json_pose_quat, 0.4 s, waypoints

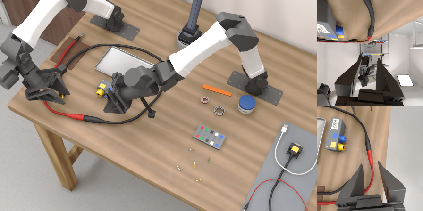R 477 -227 101, 2 57 -82, 93 28 22, 42. L 438 -77 109, 34 -81 -48, 94 28 19, 42. Camera 1058 450 1422, -46 -25 -85, -49 87 0
{"right": {"position": [0.477, -0.227, 0.101], "rotation": [0.162, -0.544, -0.785, -0.249], "gripper": 0.042}, "left": {"position": [0.438, -0.077, 0.109], "rotation": [0.454, 0.552, 0.659, -0.234], "gripper": 0.042}}

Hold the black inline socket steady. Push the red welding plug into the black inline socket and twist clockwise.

{"right": {"position": [0.475, -0.231, 0.108], "rotation": [0.153, -0.541, -0.785, -0.260]}, "left": {"position": [0.434, -0.071, 0.113], "rotation": [0.463, 0.548, 0.655, -0.237], "gripper": 0.041}}
